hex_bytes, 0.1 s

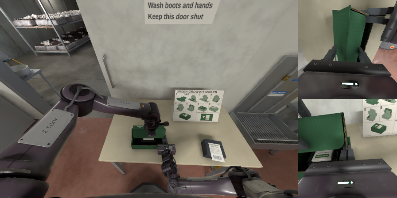R 112 706 312, 1 31 95, 100 1 -2, 2. L 14 647 332, -1 97 25, 0 25 -97, 68. Base. Head 0 45. Camera 819, 0 71 71, 100 0 0

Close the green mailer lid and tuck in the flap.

800800800800800800F8B8007FC80B8008008006B5800800800800800
